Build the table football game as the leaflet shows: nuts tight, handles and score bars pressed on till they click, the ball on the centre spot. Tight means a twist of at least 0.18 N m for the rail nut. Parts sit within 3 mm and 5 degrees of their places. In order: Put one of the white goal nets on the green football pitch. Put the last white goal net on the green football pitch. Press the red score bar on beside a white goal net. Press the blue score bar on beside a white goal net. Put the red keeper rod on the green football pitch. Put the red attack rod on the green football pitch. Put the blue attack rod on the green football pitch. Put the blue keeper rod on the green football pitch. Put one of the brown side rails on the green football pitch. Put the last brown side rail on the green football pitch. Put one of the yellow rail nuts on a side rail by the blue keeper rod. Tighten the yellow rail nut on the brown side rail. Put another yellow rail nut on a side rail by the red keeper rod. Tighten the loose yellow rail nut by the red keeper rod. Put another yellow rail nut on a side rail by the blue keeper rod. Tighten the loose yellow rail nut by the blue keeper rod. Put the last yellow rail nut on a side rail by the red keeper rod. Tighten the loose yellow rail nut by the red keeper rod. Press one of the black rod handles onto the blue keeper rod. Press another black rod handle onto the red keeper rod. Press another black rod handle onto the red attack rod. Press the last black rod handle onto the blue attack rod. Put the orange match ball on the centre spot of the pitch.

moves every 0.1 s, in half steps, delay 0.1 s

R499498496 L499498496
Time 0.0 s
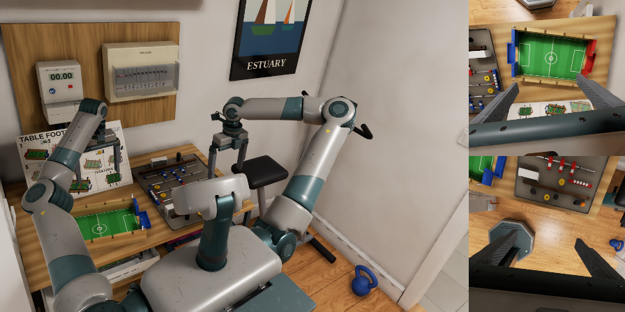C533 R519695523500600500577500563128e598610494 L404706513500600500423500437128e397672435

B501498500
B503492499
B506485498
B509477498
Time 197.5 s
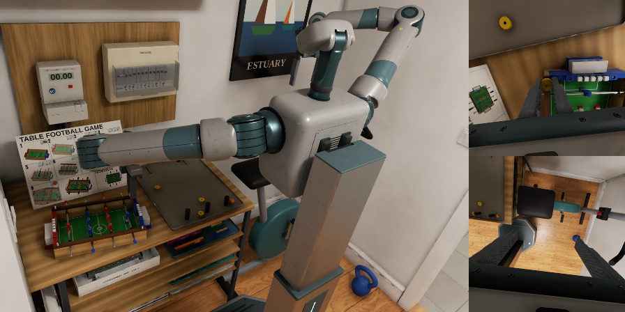C533 R599636632500600500582500557128e675551597 L427750542500600500551499414023e422647465

L502498498502536500500
L502498498502578500500
L502498498502612500500e497490507
L502498498502628500500
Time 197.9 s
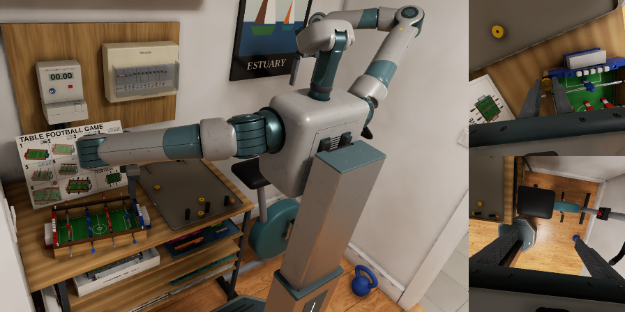C533 R599636632500600500582500557128e675551597 L427750542500600500536500407023e422647465

L502498498502634500500
L502498498502636500500e497488509
L502498498502636500500
L502498498502636500500
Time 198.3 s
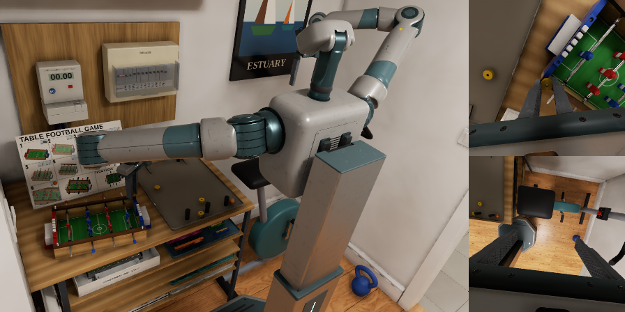C533 R599636632500600500582500557128e675552597 L427750542500600500455500411023e422645466

L502498498500636500500e498488512
L502498498500636500500
L502498498500636500500
L502498498500636500500e498486512
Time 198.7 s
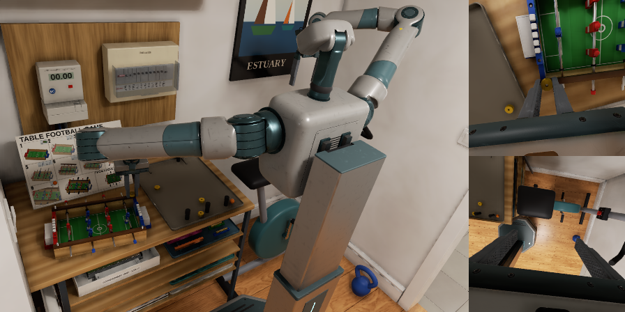C533 R599636632500600500582500557128e675551597 L427750542500600500406500467023e421643467

L502498498500636500500
L502498498500638500500
L502498498500638500500
L502498498500636500500e498488512
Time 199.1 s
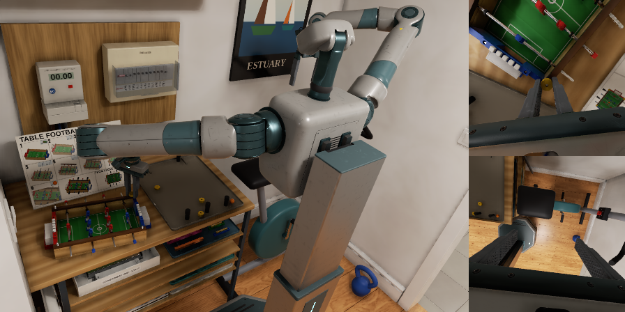C533 R599636632500600500582500557128e675551597 L427750542500600500410500543023e421641468

L500498498500636500500
L500498498500636500500
L500496498500636500500
L500496498500636500500e500490510
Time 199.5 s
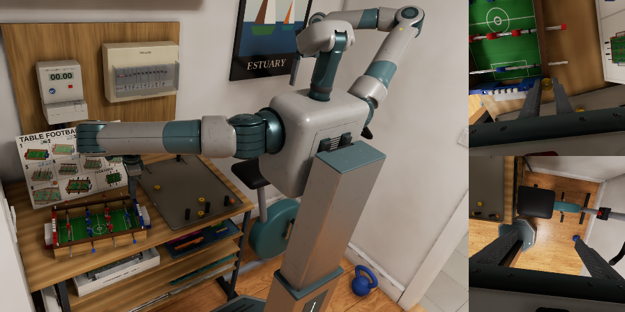C533 R599636632500600500582500557128e675552596 L427750542500600500465500594023e421639469

L500496498502636500500
L500496498502638500500e498484514
L500496498502638500500
L500496498502634500500
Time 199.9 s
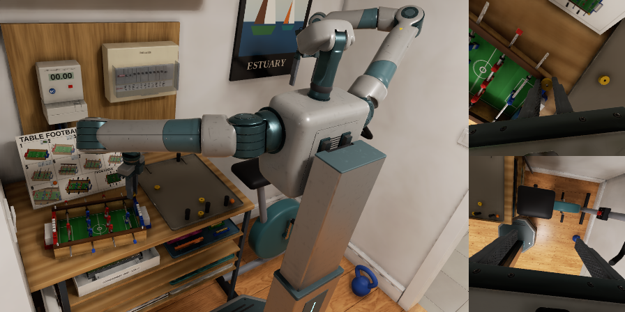C533 R599636632500600500582500557128e675551597 L427750542500600499540501592023e420637471

L500496498502602500500
L502496498500562500500
hold
hold
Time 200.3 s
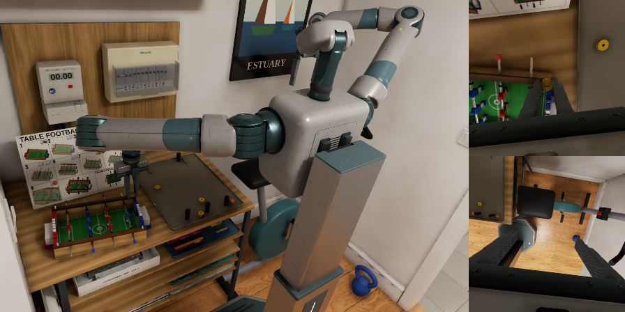C533 R599636632500600500582500557128e675552596 L427750542500600500580500560024e420636471

hold
L502496498500504500500
hold
hold
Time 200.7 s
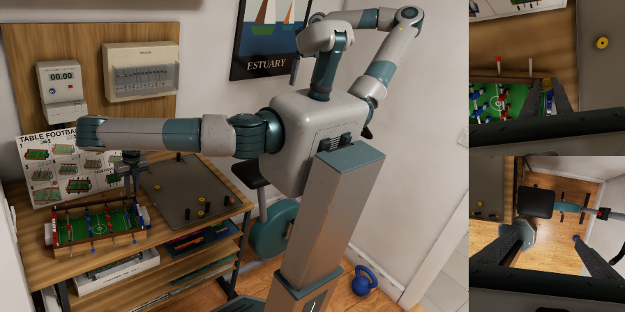C533 R599636632500600500582500557128e675552596 L427750542500600500582500558023e420636471

hold
hold
L500496498500502500514
L500496498500502500513
